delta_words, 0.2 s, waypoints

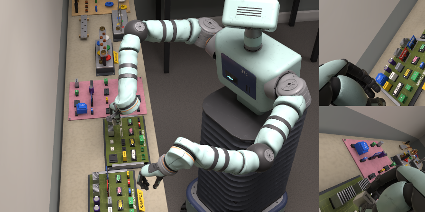R -169 1264 1315, 0 100 3, -45 -3 89, 8, tips 13 29 104, 20 50 105, 5 50 105. L -25 1135 892, 0 100 0, 99 0 -14, 10, tips 13 -28 105, 18 -51 105, 4 -51 106. Base. Camera 2160, 0 67 74, 100 0 0

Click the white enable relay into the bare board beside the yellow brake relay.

R right 16 down 4 near 44 ccw 33 close 8t501513495i499494498m500494497 L left 1 close 1t500500500i500500501m500500500 B500501500
